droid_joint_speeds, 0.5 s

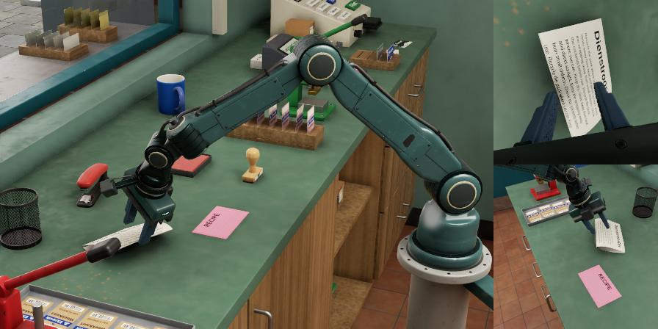R joints 14 43 84 27 35 -51, 537 -252 953, 13 -42 -90, 27 -85 44, 45. Camera 899 1113 1718, -36 -84 -41, -92 39 1

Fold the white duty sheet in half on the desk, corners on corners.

[0.31, -0.09, -0.09, -0.65, 0.62, 0.14, 0.60]
